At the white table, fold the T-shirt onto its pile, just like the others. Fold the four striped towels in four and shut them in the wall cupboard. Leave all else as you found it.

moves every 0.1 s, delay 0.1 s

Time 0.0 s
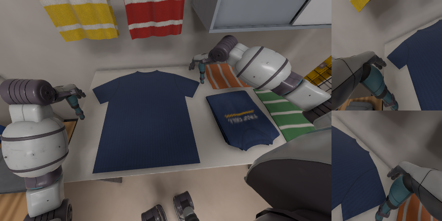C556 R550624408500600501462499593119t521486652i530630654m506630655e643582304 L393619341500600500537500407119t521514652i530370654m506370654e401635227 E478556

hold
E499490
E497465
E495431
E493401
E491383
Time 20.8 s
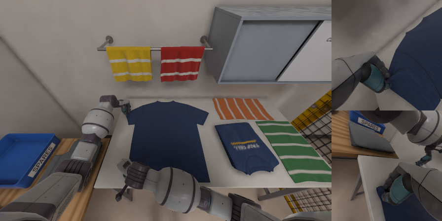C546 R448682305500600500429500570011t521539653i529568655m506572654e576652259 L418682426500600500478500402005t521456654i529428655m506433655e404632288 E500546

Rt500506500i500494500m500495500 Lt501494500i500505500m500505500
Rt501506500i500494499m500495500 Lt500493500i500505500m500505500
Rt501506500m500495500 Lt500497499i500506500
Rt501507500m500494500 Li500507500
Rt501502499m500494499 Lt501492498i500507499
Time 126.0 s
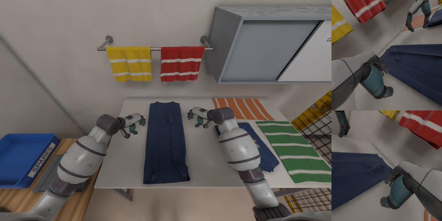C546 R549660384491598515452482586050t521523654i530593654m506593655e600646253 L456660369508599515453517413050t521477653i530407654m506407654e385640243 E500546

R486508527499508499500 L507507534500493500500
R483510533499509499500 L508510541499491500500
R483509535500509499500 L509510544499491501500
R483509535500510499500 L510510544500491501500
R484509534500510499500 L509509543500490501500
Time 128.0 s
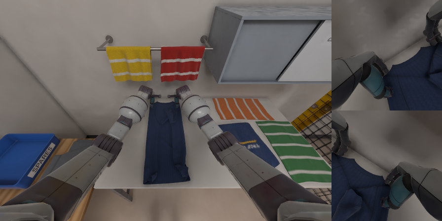C546 R525677448500600503499497600050t521523654i530593654m506593655e566620312 L471677448500600503501503400050t521477653i530407654m506407654e434621311 E500546

R500500499500500500500 L499500499500500500500
R500501500
hold
R501501500 L500501500
R501502499 L500503500
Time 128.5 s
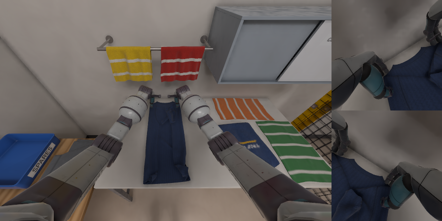C546 R525677448500600503499497600050t521523654i530593654m506593655e566620312 L470677448500600503501503400050t521477653i530407654m506407654e434621311 E500546

R501505498 L500505499
R501507498 L500507498
R502509498 L500509497
R502508498 L500509497
R501507498 L499507498
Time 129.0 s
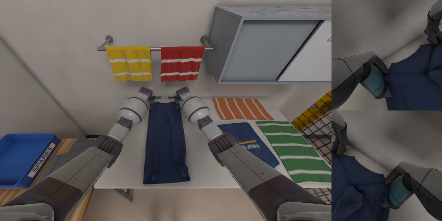C546 R526681447500600503499497600050t521523653i530593654m506593655e566621311 L470682446500600503501503400050t521477653i530407654m506407654e434623310 E500546

R501504499 L499505499
R501504499
hold
Rt500499500
hold
Rt500501500m500499500 Lt500501500m500501500
Rt500504500i500496500m500495500 Lt500497500i500504500m500504500
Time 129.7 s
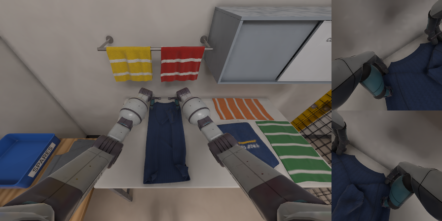C546 R526681447500600502499498600049t521524653i530593654m506593655e566621312 L470682447500600502501502400048t521476653i530407654m506407654e434622310 E500546

Rt500504500 Lt500496500m500505500
Rt500504500i500496500m500495500 Li500504500m500505500
Rt500504500i500496500m500495500 Li500504500m500505500
Rt500504500i500496500m500495500 Lt500497500i500504500m500505500
Rt500504500i500496500m500495500 Lt500496500i500504500m500505500
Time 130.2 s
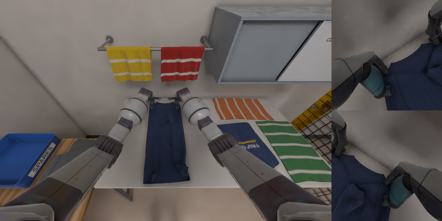C546 R526681447500600502499498600037t521528653i530586654m506584655e566621312 L470682446500600502501502400038t521474653i530414654m506415654e434623310 E500546

Rt500505500i500496500m500495500 Li500504500m500505500
Rt500505500i500496500m500494500 Lt500496500i500504500m500505500
Rt500506500i500496500m500494500 Lt500495500i500504500m500505500
Rt500506500i500496501m500494500 Li500504500m500505500
Rt500507499i500496500m500494499 Lt500495500i500504500m500505500
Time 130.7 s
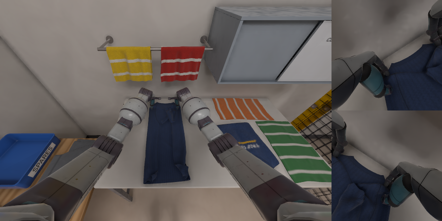C546 R526681447500600503499497600027t521532654i530581655m506577655e566621312 L470682446500600502501502400029t521471653i530419654m506422655e434623310 E500546

Rt500507500i500494500m500494500 Lt501494500i500504500m500505500
Rt500507500i500493500m500495500 Li500504500m500505500
Rt500506500m500495500 Lt500494500i500504500m500506500
Rt500508499i500494499m500494499 Lt500494500i500504500m500506500
Rt500509499i500493499m500494499 Lt500493499i500504500m500506499
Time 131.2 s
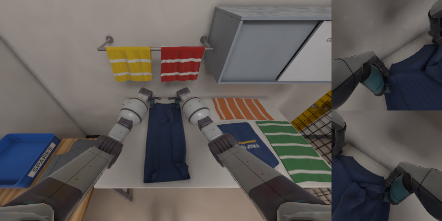C546 R526681447500600503499497600011t521539654i530571655m506569655e566622312 L470682447500600502501502400016t521465654i530426654m506431655e434623310 E500546

Rm500494500 Lt500493499i500505500m500506499
Rt500502499i500495500m500494500 Lt500493500i500505500m500506500
Ri500495500m500494500 Lt500499500i500505500m500505500
Ri500494499m500495499 Li500506500m500505500
Ri500493499 Li500506499
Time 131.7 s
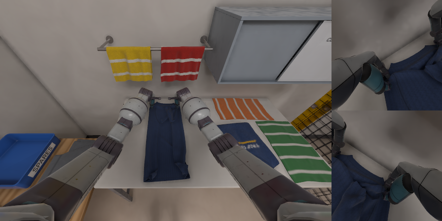C546 R526681447500600503499497600005t521539654i530566655m505563655e566622311 L470682447500600502501502400007t521462653i530433655m505437655e434623310 E500546

Rt501512497i499493497m501496498 Li500507499
Rt502525493i499486494m501492496 Lt501494499i500504499m500503499
Rt504536487i499480490m501488494 Lt502481495i499510496m501507496
Rt504534486 Lt504470490i499517492m501510494
Rt504534486i499479490m502488494 Lt504465487i499521490m502512493
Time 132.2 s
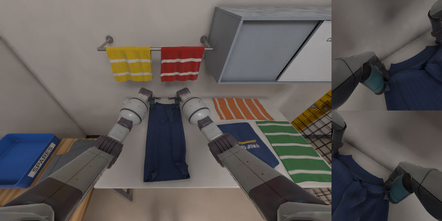C546 R526681447500600503499497600000t521543653i527564654m505562655e566622311 L470682447500600502501502400002t521461653i529437654m505439655e434623310 E500546

Ri501478490
hold
Rm499487493 Lt504466487
Lm496512493
hold
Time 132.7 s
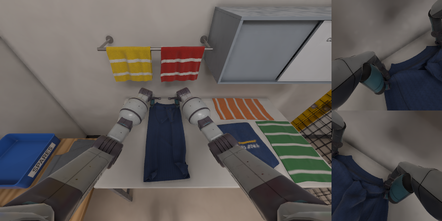C546 R526681447500600503499497600000t522543653i532563654m503560654e566622311 L470682447500600503501503400002t521460653i530437654m509438655e434623310 E500546

Rt503535486m503490495
Lt505466487
Li499521490
hold
Li499522490
Ri497478490
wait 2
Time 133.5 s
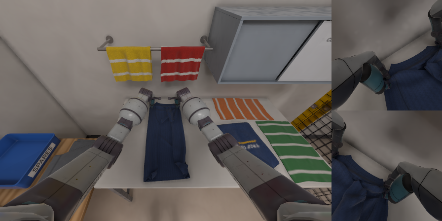C546 R526681447500600503499497600000t522543654i530563655m503560654e566622311 L470682447500600503501503400001t521459653i529436655m504439654e434623310 E500546

Lt505466487
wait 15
R501502499501500500500 L499501499502500500500
R501498497504500500500 L499497498505500500500
R501492494508500500500 L498490495508500501500
R500485492511500500500 L498482492511500501500
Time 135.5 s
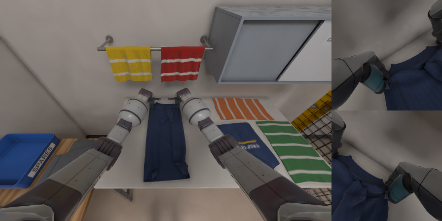C546 R527679445500600509499491600000t521543654i529563655m504559654e569625307 L470680445500600509501509400000t521458653i529436655m504439654e431626305 E500546

R500479489513500500500t504535485 L499476490513500500500e479515477
R500476487513500500500 L499475488513500500500i499523489e478514477
R499476486512500500500 L500476486512500500500e483515476
R500476485511500500500 L501476485512500500500
R500476484511500500500 L500475485511500500500
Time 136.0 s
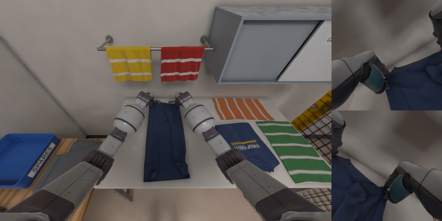C546 R527666440500595531499469595000t521543653i529563655m503560654e576634294 L470665440500595532501532405000t522457653i531436655m504441654e422635293 E500546

R500475484511500500500 L500476485510500500500
R500476484510500500500 L500476485509500500500
R500476484508500500500 L500476484509500500500
R499477484508500500500 L500476484509500500500
R500477483508500500500e508508482 L500478483508500501500
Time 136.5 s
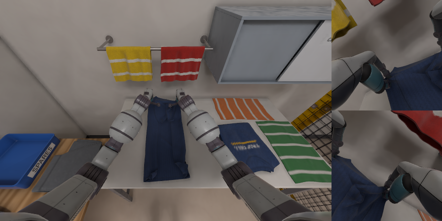C546 R527653433500589546500454589000t521543653i529563655m503560654e580640283 L470652433500588547501547412000t522457653i532436655m504441654e419640282 E500546

R500478482508500500500e508507482 L500479482508500501500
R501478482508500500500 L500478482508500500500
R500481481506500500500 L500480481506500500500i497524489
R500482480504500500500 L500481480504500500500t503468487e492505486
R499482479504500500500 L500481479504500500500e492504486
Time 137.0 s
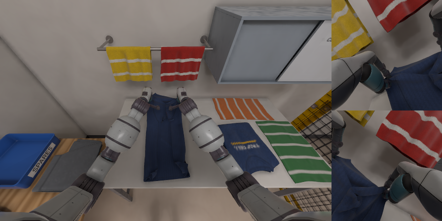C546 R527640424500582558500442582000t521543653i529563655m503560654e584644274 L470640424500582558501558418000t522456653i530435655m504441654e415644273 E500546

R500482478504500500500 L500483478504500500500t504468487e494505484
R501484477504500500500 L500484477504500500500e495506483
R501485478504500500500 L501485478503500500500
R500490483 L501490483502500500500
R500493490501500500500 L500494490502500501500
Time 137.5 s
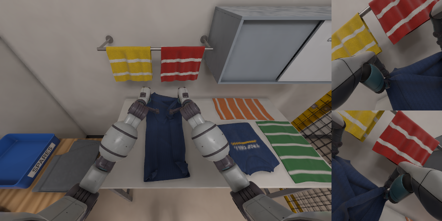C546 R527631412499577564500436577000t521543653i529563655m503560654e586647266 L470630412500577563501563423000t521456653i529435655m504441654e413647265 E500546

R500498496 L499498496
hold
hold
R500501500
hold
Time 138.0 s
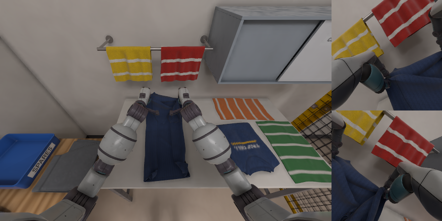C546 R527630410499577564500436577000t521543653i529563655m503560654e587647265 L470629410499577564500564423000t521456653i529435656m504441654e412647263 E500546

hold
hold
hold
hold
hold
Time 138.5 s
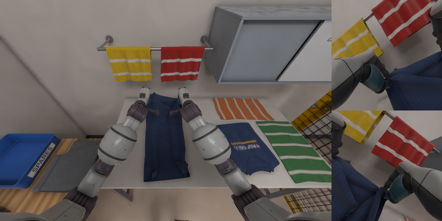C546 R527630410499577564500436577000t521543653i529563655m503560654e586647265 L470629410499577564500564423000t521456653i529435656m504441654e412647264 E500546

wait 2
B498499500
B491499500
B478500500
R500498497501500500500 B465500500
B453500500
Rt504535486 B444500500
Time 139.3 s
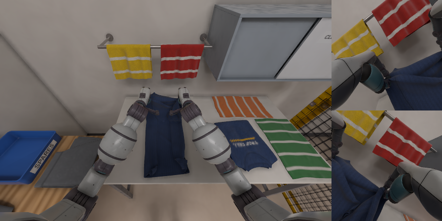C546 R527630410499577564500436577000t521544653i529563655m503560654e586647261 L470630409499577564500564423000t521456653i529435656m504441654e412647259 E500546

B439500500
B438500500
Ri499477489 B440500500
B445500500
B453500501
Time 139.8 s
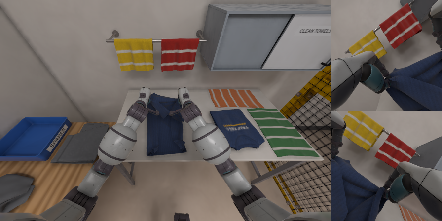C546 R527630410499577564500436577000t522544654i531563655m503560654e586647262 L470629410499576564500564424000t521456653i529435656m504441654e412647261 E500546

B463500501
B476500500
B490500500
hold
hold
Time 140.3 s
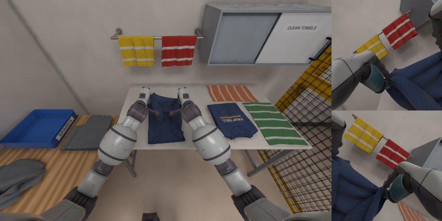C545 R527629411499576565500435576000t523544654i532563655m503560654e586647266 L470629410499576565500565424000t521456653i529435656m504441654e412647265 E500546

hold
hold
hold
hold
hold
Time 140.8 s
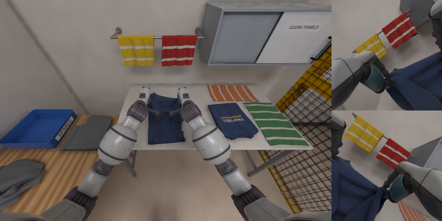C546 R527629410499577564500436577000t523544654i532563655m503560654e586647265 L470629410499576564500564424000t521456653i529435656m504441654e412647264 E500546

R500501501
hold
hold
hold
R501502495 L501502495
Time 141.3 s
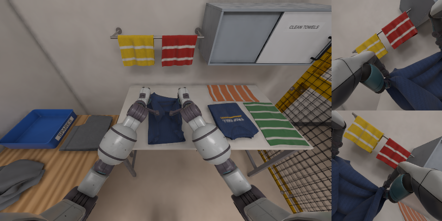C546 R527630410499577564500436577000t523544654i532563655m503560654e586647265 L470629410499577564500564423000t521456653i529435656m504441654e412647264 E500546

R502505489 L502505489
R503510480501500500500 L503510480501500500500
R504514473502500500500 L504514473502500500500
R504518469 L504518470502500500500
R503519470502500500500 L504519470
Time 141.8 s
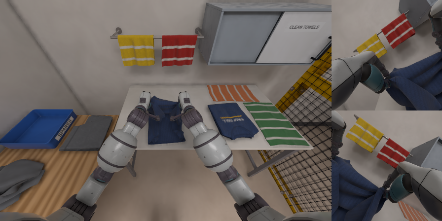C546 R528635401499576565500435576000t523544654i532563655m503560654e588651252 L471635400500576565500565424000t521456653i529435656m504441654e413651251 E500546

R502522473e501507465 L503522473501500500500e502507465
R501525476501501499500e499506466 L501525476502500500500e502506466
R501527478502501499500 L500527478e505506465
R500529479502500500500 L500530479502500500500e508506466
R500531480502500500500 L500531480e510505466
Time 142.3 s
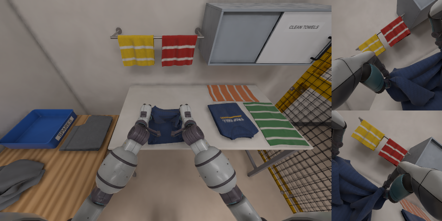C546 R529648387500574568500432574000t523544654i532563655m503560654e587654233 L472647387500574568500568426000t521456653i529435656m504441654e416655232 E500546

R500532482 L501532482502500500500e513504467
R499532484502500500500 L501532484e516504469
R500534485 L500535485501499500500e518504470
R500533486501500500500 L499533486502499500500
R500529488 L500529488e513501479
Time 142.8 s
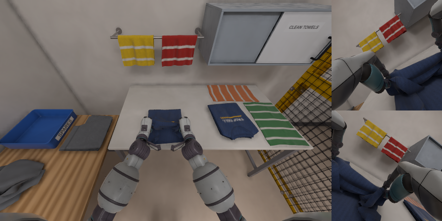C546 R529666377500572570499430572000t523544654i532563655m503560654e579656217 L472666377500571570501570429000t521456653i529434656m504441654e424657216 E500546

R500524491501500500500e484501483 L500523491e503499488
R499516495e493500491 L500515496e499499495
Re498500497 L500508498e499500498
hold
R501501500
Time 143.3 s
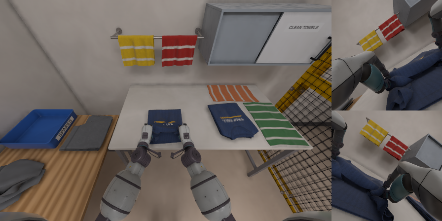C546 R529674375500571571499429571000t523544654i532563655m503560654e575657212 L473674374500571570501570429000t521456653i529434656m504441654e425657212 E500546

R500500500
hold
hold
R500499501 L499500501
R500499502 L499500502
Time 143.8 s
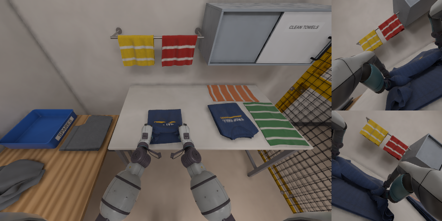C546 R529673375500571571500429571000t523544654i532563655m503560654e574657212 L472674375500571570501570429000t521456653i529434656m504441654e424656213 E500546

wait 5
R500500500
hold
R500500499 L500500499
R500500498 L500500498
R501501497 L500502496
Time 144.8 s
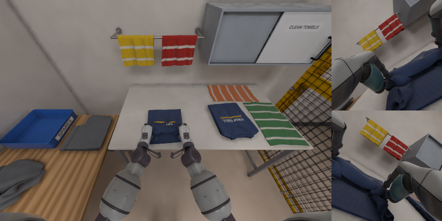C546 R529673375500571570499430571000t523544654i532563655m503560654e575657212 L472674374500571570501570429000t521456653i529434656m504441654e424656212 E500546

R501502495 L500503493
R501502494 L500503493
R500501496e500499496 L500501495
R500500498e500499498 L500501497
Re500500499
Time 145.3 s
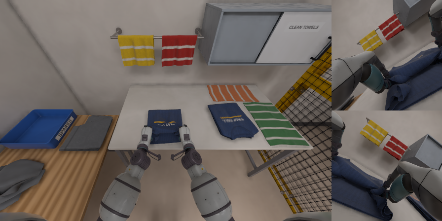C546 R529674373500571571499429571000t523544654i532563655m503560654e574656210 L472675372500571571501571429000t521456653i529434656m504441654e425656210 E500546

hold
hold
hold
hold
R500501500
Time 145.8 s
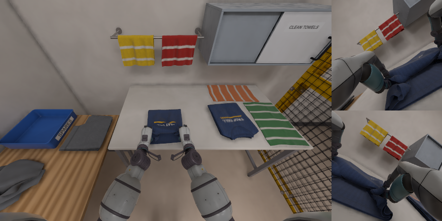C546 R529674372500571571499429571000t523544654i532563655m503560654e574656209 L472675371500571570501570429000t521456653i529434656m504441654e425656209 E500546

R500501499
hold
hold
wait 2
Rt502530487i497481491m503494495 Lt504472489i499521491m502506496
Rt500512495i498498498m502506499 Lt502489496i500502498m502493499
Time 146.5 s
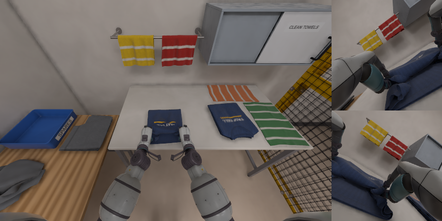C546 R529674372500571571499429571000t522544653i530564655m504560654e574656209 L472675371500571570501570429000t522456653i531435656m504441654e425656209 E500546

Rt500490499i500517500m500517500 Lt500510500i498484499m500478501
Rt500482501i502522501m501521501 Lt499517501i498484499m501479501
Rt500479501i501521499m502518499 Lt499520501i498479498m501482500
Rt500489500i500512499m501514500 Lt500511500i499487499m501489500
Rt500497500i500504499m500507500 Lt500503500i499494500
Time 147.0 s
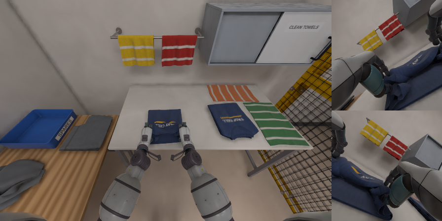C546 R529674372500571571499429571041t522527653i530589654m506587654e574656209 L472675371500571570501570429041t521473653i529411654m506413654e425656209 E500546

Li500500501
Ri500499500
hold
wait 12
R501498499 L500498498
R501493496499500500500 L500493496
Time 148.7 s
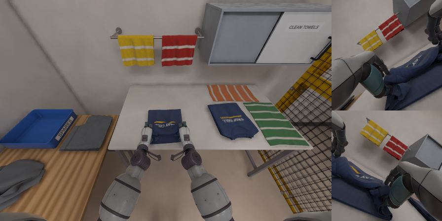C546 R530673372500571570499430571041t521527653i530588654m506589654e575656209 L472674371500571570501570429041t521473653i530412655m506412654e425656209 E500546

R501486493498500500500e519496503 L500486493498500500500
R502480491496500500500e527495506 L499479491496500500500
R503478494494499500500e534493514 L497477494494501500500
R505480500492498500500e542490525 L495480500492503501500
R507481507491496499500 L492480507491504501500
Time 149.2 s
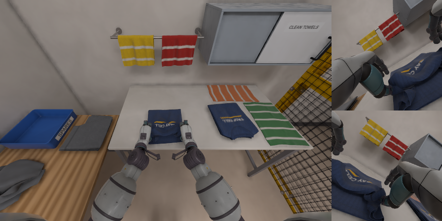C546 R531664369499576564499435576041t521527653i530588654m506589654e590653215 L471665368500576565499565424041t521473653i530412655m506412654e411653215 E500546

R510485510490495499500 L490484511489505501500
R514487514489495499500 L487485514489505501500
R517486518489495499500 L483484518490505500500e456479544
R520487523490496499500 L480486524490505500500e459476546
R522489529490496500500 L477489529490505500500e463473547
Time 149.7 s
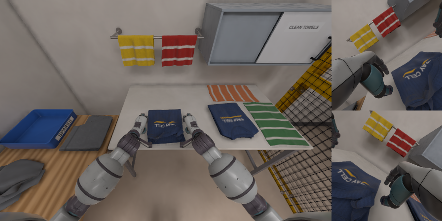C546 R539656378496588548490452587041t521527653i530588654m506589654e612643236 L462657377504588548490548413041t521473653i530412655m506412654e389644236 E500546

R524491534490495500500 L475490534490504500500e468471547
R526494538490495499500 L473493538490504500500
R524495535492497499500 L476494536492504500500
R517497526494498500500 L483497526494503500500
R510499514 L490498515
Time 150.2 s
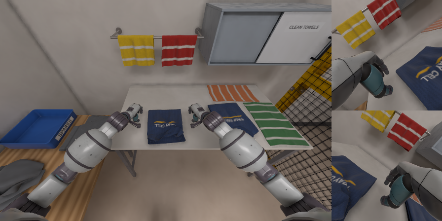C546 R550655393495594534484465592041t521527653i530588654m506589654e624630257 L451655392506594534484535408041t521473653i530412655m506412654e376630257 E500546

R505498505499499500500
L499499500500500500500
R500498500 L500499500
hold
hold
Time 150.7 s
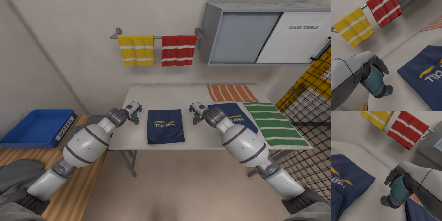C546 R551654395494594533483466593041t521527653i530588654m506589654e625629259 L451654394506594534484534407041t521473653i530412655m506412654e376629259 E500546

hold
R500500501
hold
hold
hold
R496501504499501500500t500496500i500504500m500504500 L502501504499499500500t500503500i500496500m500496500
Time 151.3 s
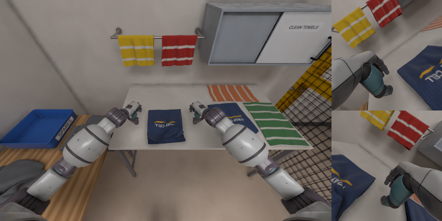C546 R551654395494594533483466593041t521527653i530588654m506589654e624629259 L451654394506594534484534407041t521473653i530412655m506412654e376629259 E500546

R493503510498501500500t500493500i500508500m500507500 L506503508497498500500t500507500i500493500m500493500
R488507518495502500500t500490500i500510500m500510500 L512507516495497500500t500510500i500490500m500490500
R483511525493504499500t500491500i500508500m500508500 L516511522493495501500t500509500i500491500m500491500
R479513529492504499500i500505500 L518513525492494501500t500506500m500495500
R479513529492504499500 L518513525492494501500i500498500
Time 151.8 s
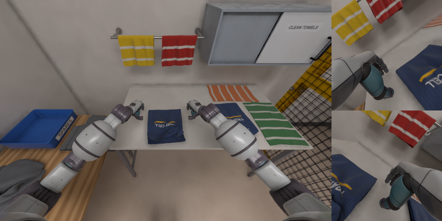C546 R545658403496596526487474596062t521517653i530599654m506599654e613632272 L456658402504597526490526404062t521483653i530400655m506400654e387633270 E500546

R479514527492504498500e468499535 L518514524492494501500
R478515526492504498500e468498534 L518515524492494501500
R478516525493504499500 L517517524492495501500
R479518524493503499500 L516519524493495501500
R479517523494502499500 L515519523494496500500
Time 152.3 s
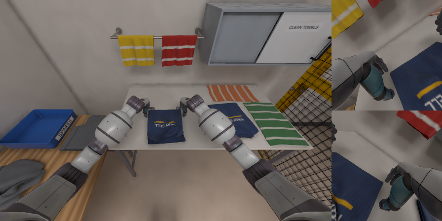C546 R533667417499599511494489599065t521515653i530600654m506600654e595631290 L465667414500599510499510401065t521485653i530399655m506400654e405633287 E500546

R480516520495502499500 L514518520495497500500
R485514513496501500500 L510515514496498500500
R491509508498501500500 L506510508498499500500
R496504503 L502504504
R498501500 L501501500
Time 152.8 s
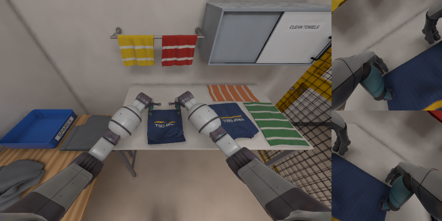C546 R525674425500600502496498600065t521515653i530600654m506600654e584629298 L471675422500600502504502400065t521485653i530399655m506400654e414631294 E500546

hold
hold
R501502499 L500503500
R501504499 L499505499
R502508498 L499508498
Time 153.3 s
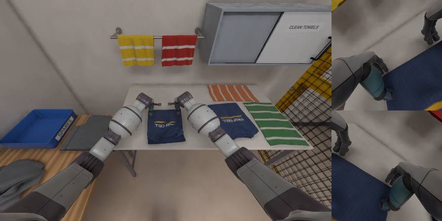C546 R525674424500600503496497600065t521515653i530600654m506600654e584629297 L471675422500600503504503400065t521485653i530399655m506400654e414632293 E500546

R502510496 L498510497e497501497
R502512495 L499511496e497501497
R502511496 L498511497
R502509497 L498509498
R502506498 L499506498
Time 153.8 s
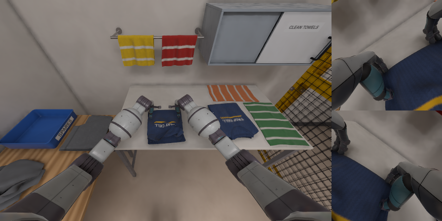C546 R526680423500600503496497600065t521515653i530600654m506600654e585631295 L470681421500600503504503400064t522484653i530399655m506400654e414632292 E500546

R501504499
hold
Rm500501500 L499504500
hold
Lt500503501
Rt499498500m500500501 Lm500499501
hold
Rt499497500 Lt499504500
